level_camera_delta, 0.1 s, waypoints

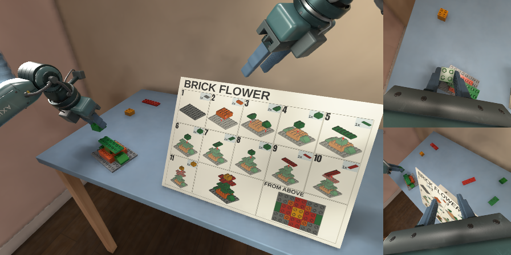R 136 109 371, -31 81 50, 85 1 52, 46. L -309 323 485, 15 89 43, 94 1 -34, 30. Base. Head -11 35. Camera 421, 0 57 82, 100 0 0

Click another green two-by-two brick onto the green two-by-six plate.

L533496466500524500470 B500500500 E500500
